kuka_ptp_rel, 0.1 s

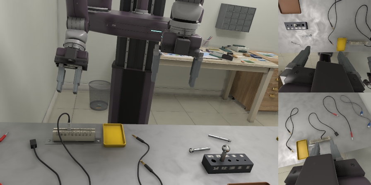R joints 2 37 39 120 -5 -56 -6, 421 -186 976, 63 5 -77, 13 -99 5, 36. L joints -10 33 17 96 0 34 10, 466 117 1068, 0 0 -100, 0 -100 0, 94. Torso joints 866. Camera 1033 20 1264, -92 2 -40, -4 99 13

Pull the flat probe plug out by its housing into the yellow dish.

R: PTP_REL {A1 0.80, A2 4.56, A3 0.96, A4 -4.62, A5 -2.47, A6 -2.88, A7 -0.09}
